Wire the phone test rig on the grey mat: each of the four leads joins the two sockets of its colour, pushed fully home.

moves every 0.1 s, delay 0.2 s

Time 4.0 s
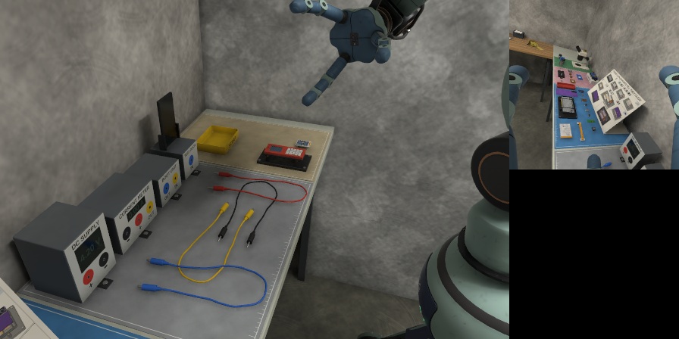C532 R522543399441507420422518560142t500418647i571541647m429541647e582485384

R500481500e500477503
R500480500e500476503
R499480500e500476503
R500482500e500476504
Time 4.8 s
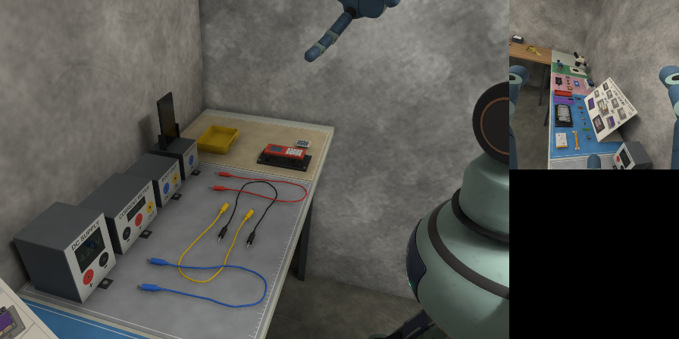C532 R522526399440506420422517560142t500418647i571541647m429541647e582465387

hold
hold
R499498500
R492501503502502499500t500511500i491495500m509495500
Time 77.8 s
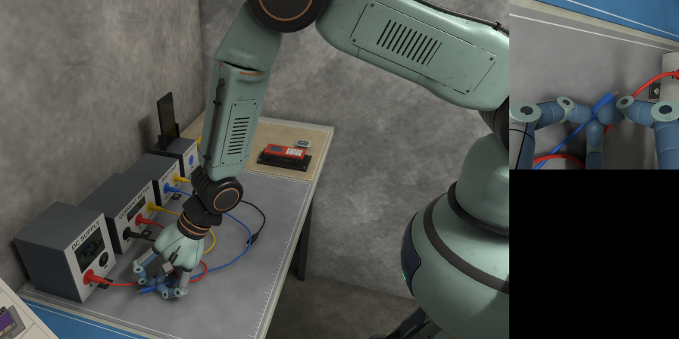C532 R446656386448584483433473569006t500489633i511506630m492506633e506520393

hold
R500499499
R501497498
R502493496t500504497i498499500m505496496
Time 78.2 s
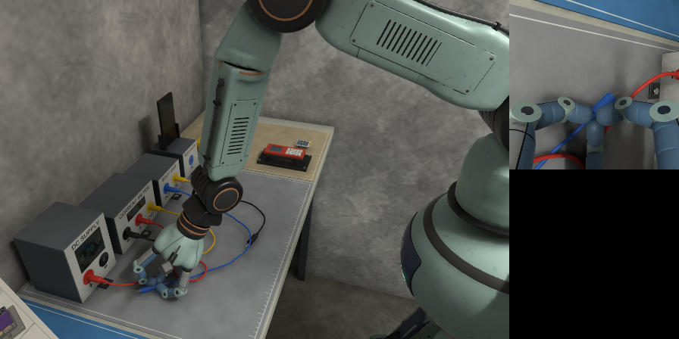C532 R446655386448584483433473569005t500490633i510506630m492506633e506520393

R504489495t500505497i498499499m506495495
R506485493i498499499
R507485492m506495495
R505490494
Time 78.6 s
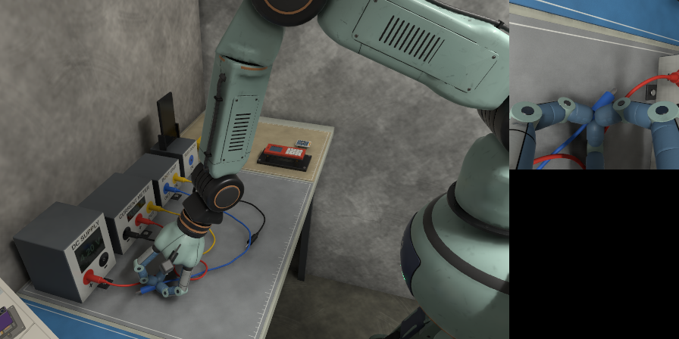C532 R447652384449584483433473569003t500490632i508504629m493506633e508516392

hold
hold
hold
hold
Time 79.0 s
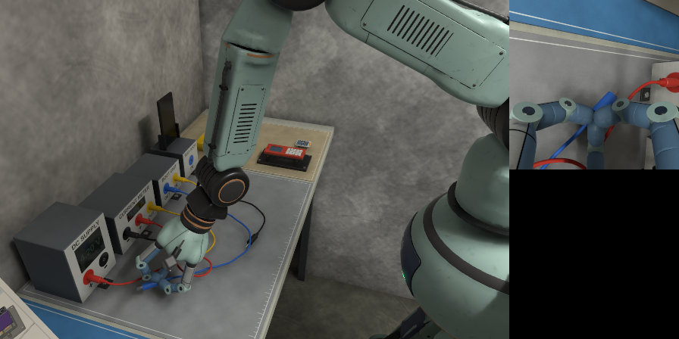C532 R449648382449584483433473569002t500491632i508504629m493507633e509513391

hold
hold
hold
hold
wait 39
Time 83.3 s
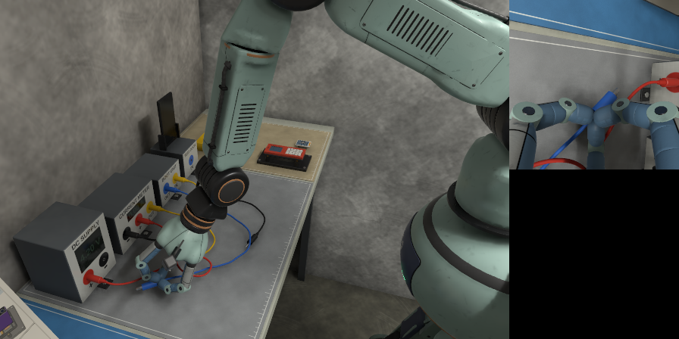C532 R449649382449584483433473569002t500491632i508504629m493507633e509513391

R515493504500502498500
R530486510499503496500
R538482519498506494500
R538484529498508494500t500505497i498499500m507494495
R534486537499510494500i497499499m507493494
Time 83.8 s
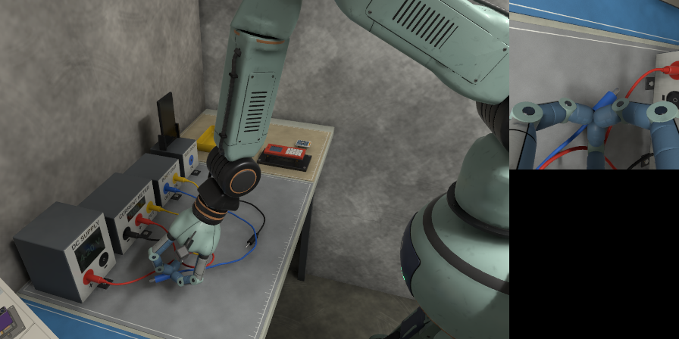C532 R457645385451586484434476572002t500491632i508504629m493507633e512509392

R529489542499512495500t500506496i497498499m508493493
R525492545499513496500t500507496m509492493
R521493548499513497500t500506497m507493494
R517494550499513498500t500505497i499500500
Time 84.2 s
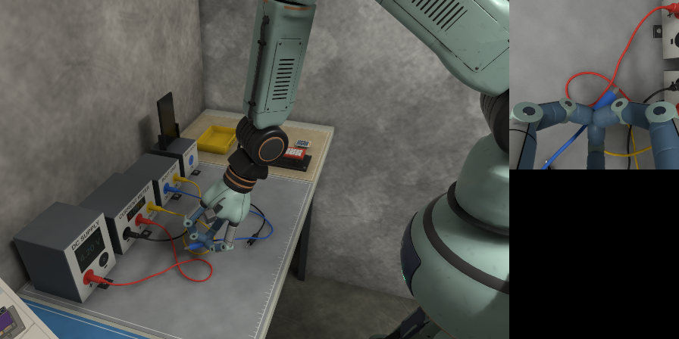C532 R471639401455589489445483582001t500491632i507503629m493507633e520500401

R514496551500513498500
R511498551501513499500
R508499552501513500500
R505500553501512500500
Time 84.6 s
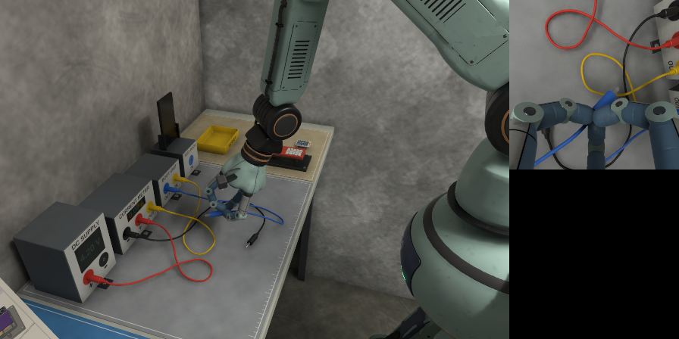C532 R479637423456590496461485591001t500491633i507504629m493507634e527497412

R503501554501511501500
R500502553502510502500
R497503552503510502500
R493505552503509502500
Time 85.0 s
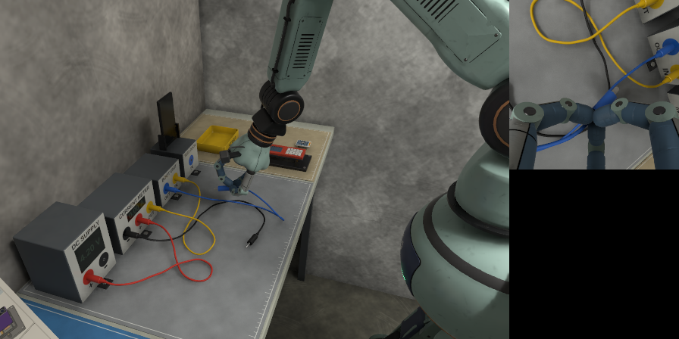C532 R481637449455589506480484597001t500491633i507504629m493507634e532500425

R489506552504507503500t500506496i497499499m508493493
R483508550504506503500t500507495i496499498m509492492
R478510546504504504500i496498498
R474512538505502504500
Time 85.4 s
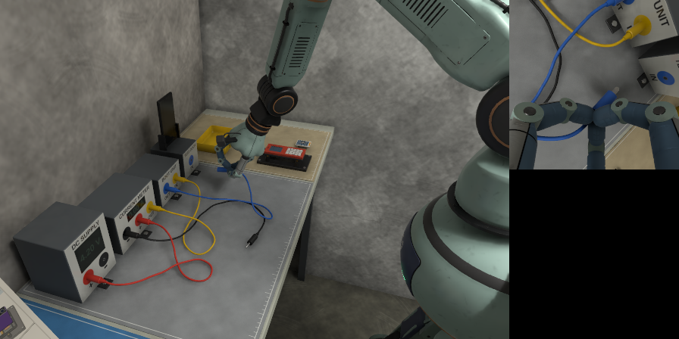C532 R478640469453587514490479597001t500491633i507503629m493507634e533505432

R472513530505501504500
R474511520504500504500
R480508511
R488504505
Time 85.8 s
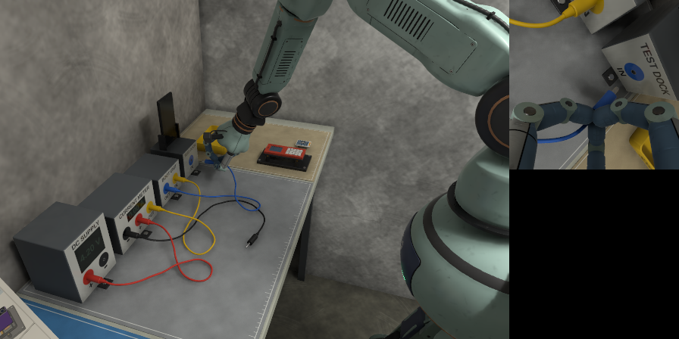C532 R467645485449584520494474596001t500491633i507503629m493507634e530517438

R495501501501499501500t500506496i498499499m508492493
R499499500t500505497i499500500m507493495
hold
Rm507493494
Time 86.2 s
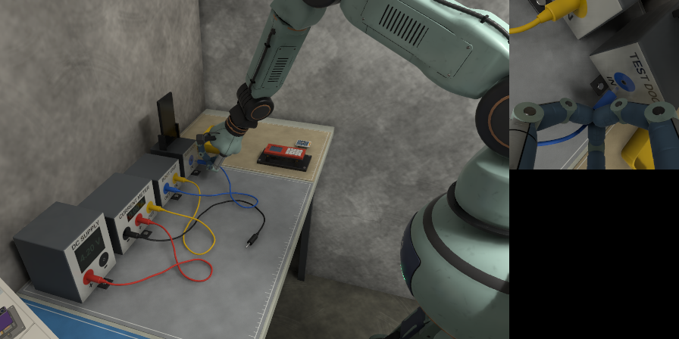C532 R463646486448583521494472596001t500491633i507503629m493507634e528522439

Rt500506496i498500499
hold
hold
hold
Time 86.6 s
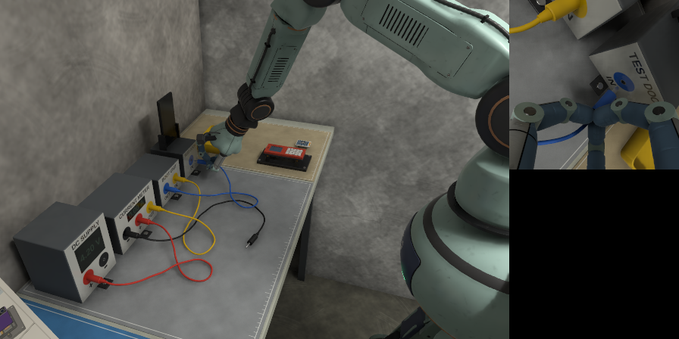C532 R463646487447582521494472596001t500491633i507503630m494507634e528521439

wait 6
R498500501500501500500
R496501501500502501500
R495501501500503501500
R496501501
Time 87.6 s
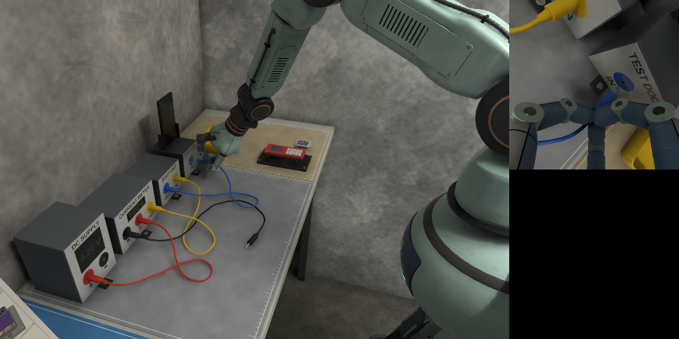C532 R463646487448582521494472596001t500491633i507503630m494507634e528522439

R496501501500502500500
R497500501
R496500501
R496500501501500501500
